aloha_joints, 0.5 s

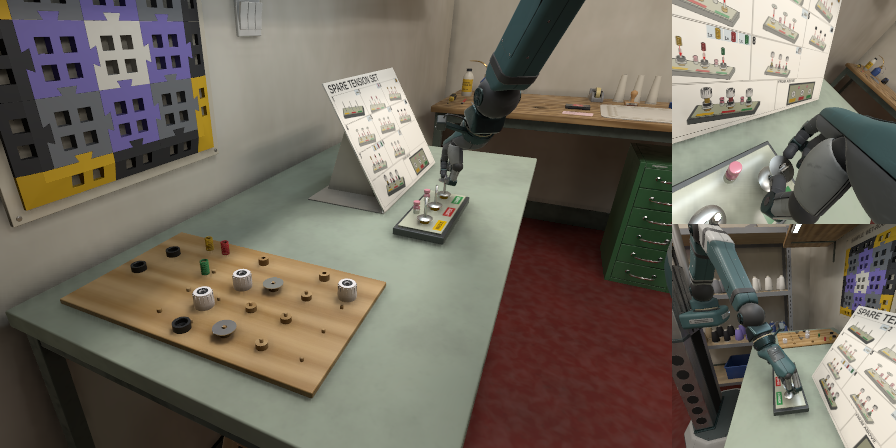R joints 59 50 95 -2 15, 410 -537 58, 15 5 -99, 33 -94 0, 14, tips 17 26 107, 17 66 108, 6 44 67. Torso joints 655. Base. Camera 316 395 375, 32 -85 -42, -93 -36 0
[1.030, 0.872, 1.651, -0.041, 0.255, 0.14, 0.017, 0.026, 0.107, 0.017, 0.066, 0.108, 0.006, 0.044, 0.067, 0.655, 0.000, 0.000, 0.000]

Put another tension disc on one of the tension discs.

[1.030, 0.930, 1.634, -0.083, 0.255, 0.15, 0.017, 0.025, 0.107, 0.017, 0.067, 0.108, 0.006, 0.044, 0.068, 0.655, 0.000, 0.000, 0.000]
